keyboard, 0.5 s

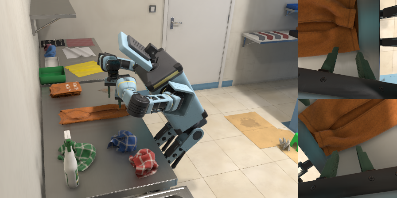R -207 904 1766, -1 98 -19, -100 -1 -2, 40. L -125 913 1644, -2 97 25, 100 2 1, 40. Base. Camera 1887, 2 46 89, 100 -3 0

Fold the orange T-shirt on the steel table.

R> d50 f33 s10 k1 q16 L> d3 f23 w14 i3 q16
